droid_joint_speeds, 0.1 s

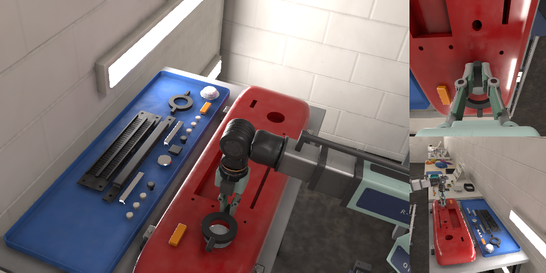R joints 44 97 56 57 0 -97 -85, 459 -395 114, 0 0 -100, -66 75 0, 13. Torso joints 651. Base. Camera 917 268 1006, -38 -67 -64, -89 45 6

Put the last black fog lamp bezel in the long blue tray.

[0.00, 0.00, 0.000, 0.000, 0.00, 0.00, 0.00, 1.00, 0.000, 0.000, 0.000, 0.00]
